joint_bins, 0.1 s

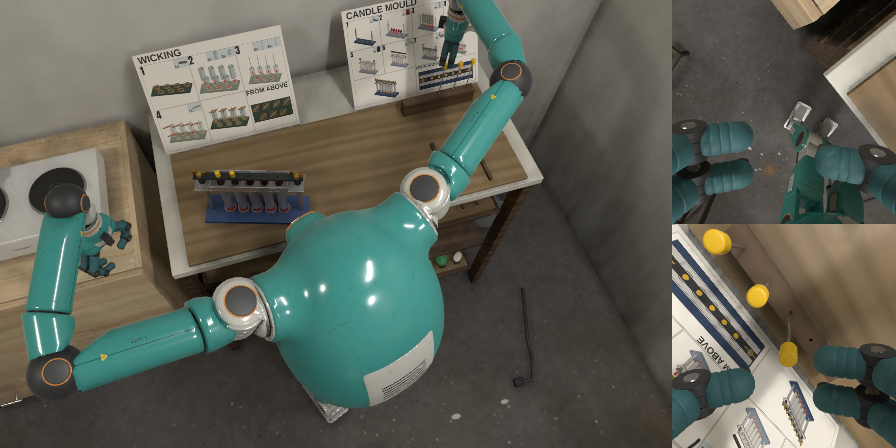R joints 106 100 -96 65 -72 92 37, 417 -628 1068, 1 0 -100, -64 77 -1, 30, tips 0 -24 130, 12 23 130, -12 23 131. L joints 113 111 -79 119 -65 101 -26, 325 399 1124, 1 0 -100, 49 -87 0, 32, tips 0 25 129, 12 -24 131, -12 -24 131. Torso joints 469. Base. Camera -369 249 2193, 40 -25 -88, -55 -84 -2

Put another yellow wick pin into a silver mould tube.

127 128 128 129 128 127 128 61 128 128 128 128 128 128 128 128 128 128 128 128 128 128 128 128 64 128 128 128 128 128 128 128 128 128 128 128 128 128
